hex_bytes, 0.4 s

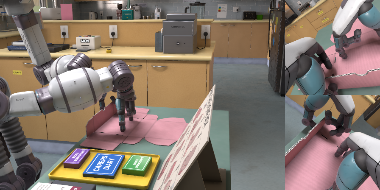R -74 467 1307, 1 100 -1, 24 0 97, 69, tips 19 -2 153, 21 122 154, 8 54 92. L -126 449 1414, 15 99 0, -99 15 -8, 23, tips 20 -26 138, 25 -84 138, 8 -54 90. Base. Camera 1269, 0 26 97, 100 2 0

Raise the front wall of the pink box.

8008008008008008008D480E7F98078037E180D80080080084C6FA8877C27F2794C1785D8567DD8037ED7FB8007F8821800800800
